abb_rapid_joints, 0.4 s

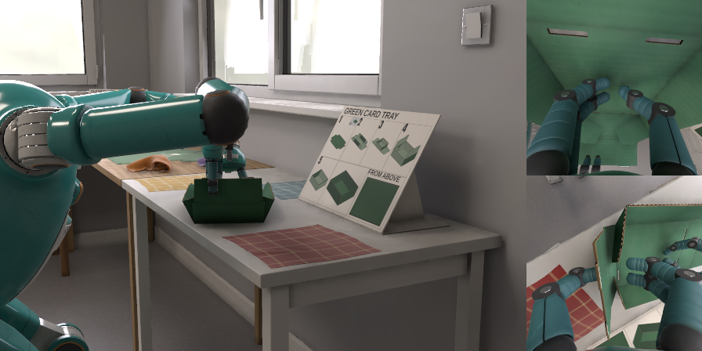R joints 120 64 -67 117 97 -78 11, 470 -46 94, 8 28 -96, 31 91 29, 29, tips 0 -23 129, 12 23 131, -12 23 131. L joints 118 66 -84 88 -58 68 24, 562 110 25, -14 -44 -89, 95 -30 0, 12, tips 0 15 145, 12 -14 147, -12 -14 147. Torso joints 274. Base. Camera 65 -1405 365, 36 92 -17, 93 -36 -1
T_ROB_R: MoveAbsJ [119.7,63.6,-67.0,117.5,97.4,-78.2,10.7], vmax, fine, tool0;
T_ROB_R: g_MoveTo 29.4;
T_ROB_R: Set_thumb [0.0,-23.4,129.5];
T_ROB_R: Set_index [11.5,22.8,130.8];
T_ROB_R: Set_middle [-11.5,23.4,130.9];
T_ROB_L: MoveAbsJ [118.3,65.9,-84.5,87.9,-58.2,68.2,23.6], vmax, fine, tool0;
T_ROB_L: g_MoveTo 11.6;
T_ROB_L: Set_thumb [0.0,14.9,145.4];
T_ROB_L: Set_index [11.5,-13.8,146.5];
T_ROB_L: Set_middle [-11.5,-13.7,146.7];
Set_torso [274.2];
Set_base [0.0,0.0,0.0];

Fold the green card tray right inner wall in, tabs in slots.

T_ROB_R: MoveAbsJ [123.2,56.4,-68.9,108.7,97.8,-83.2,9.5], vmax, fine, tool0;
T_ROB_R: g_MoveTo 28.3;
T_ROB_R: Set_thumb [0.0,-22.2,129.2];
T_ROB_R: Set_index [11.5,22.6,130.9];
T_ROB_R: Set_middle [-11.5,23.2,130.9];
T_ROB_L: MoveAbsJ [117.4,65.6,-84.8,87.9,-58.5,67.2,23.1], vmax, fine, tool0;
T_ROB_L: g_MoveTo 15.3;
T_ROB_L: Set_thumb [0.0,14.7,145.4];
T_ROB_L: Set_index [11.5,-21.0,150.3];
T_ROB_L: Set_middle [-11.5,-13.8,146.7];
Set_base [0.2,0.0,0.0];
